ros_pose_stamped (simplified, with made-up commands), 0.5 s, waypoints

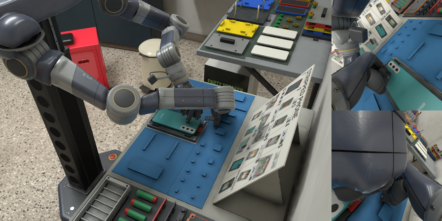R 539 124 -4, -1 3 -100, -32 95 3, 11, tips 17 28 106, 18 66 107, 7 43 74, -10 40 66, -21 39 60. L 464 42 35, 2 -10 -99, -94 34 -5, 0, tips 21 -44 80, 17 -46 124, 6 -44 74, -10 -40 66, -22 -39 60. Base. Camera 798 -706 834, -36 64 -67, 89 46 -5
right_pose: {position: {x: 0.5387, y: 0.1240, z: -0.0042}, orientation: {x: 0.161, y: -0.987, z: -0.014, w: 0.001}}
right_gripper: {position: 0.0113}
right_thumb: {thumb_x: 0.0173, thumb_y: 0.0282, thumb_z: 0.1063}
right_index: {index_x: 0.0176, index_y: 0.0659, index_z: 0.1075}
right_middle: {middle_x: 0.0067, middle_y: 0.0432, middle_z: 0.0741}
right_ring: {ring_x: -0.0097, ring_y: 0.0403, ring_z: 0.0662}
right_little: {little_x: -0.0215, little_y: 0.0393, little_z: 0.0598}
left_pose: {position: {x: 0.4640, y: 0.0419, z: 0.0350}, orientation: {x: 0.574, y: -0.817, z: 0.047, w: 0.020}}
left_gripper: {position: 0.0000}
left_thumb: {thumb_x: 0.0210, thumb_y: -0.0441, thumb_z: 0.0805}
left_index: {index_x: 0.0175, index_y: -0.0462, index_z: 0.1240}
left_middle: {middle_x: 0.0063, middle_y: -0.0436, middle_z: 0.0743}
left_ring: {ring_x: -0.0096, ring_y: -0.0405, ring_z: 0.0664}
left_little: {little_x: -0.0221, little_y: -0.0388, little_z: 0.0598}
base: {forward: 0.0000, left: 0.0000, turn_left: 0.000}

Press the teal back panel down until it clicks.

right_pose: {position: {x: 0.5384, y: 0.1239, z: -0.0048}, orientation: {x: 0.160, y: -0.987, z: -0.013, w: 0.005}}
right_thumb: {thumb_x: 0.0169, thumb_y: 0.0280, thumb_z: 0.1066}
right_index: {index_x: 0.0177, index_y: 0.0660, index_z: 0.1079}
right_middle: {middle_x: 0.0066, middle_y: 0.0431, middle_z: 0.0747}
right_ring: {ring_x: -0.0098, ring_y: 0.0408, ring_z: 0.0659}
right_little: {little_x: -0.0209, little_y: 0.0393, little_z: 0.0603}
left_pose: {position: {x: 0.4644, y: 0.0390, z: 0.0324}, orientation: {x: 0.572, y: -0.818, z: 0.045, w: 0.020}}
left_thumb: {thumb_x: 0.0220, thumb_y: -0.0446, thumb_z: 0.0804}
left_index: {index_x: 0.0164, index_y: -0.0504, index_z: 0.1250}
left_middle: {middle_x: 0.0063, middle_y: -0.0434, middle_z: 0.0747}
left_ring: {ring_x: -0.0096, ring_y: -0.0405, ring_z: 0.0663}
left_little: {little_x: -0.0223, little_y: -0.0385, little_z: 0.0603}
base: {forward: 0.0001, left: 0.0000, turn_left: 0.000}
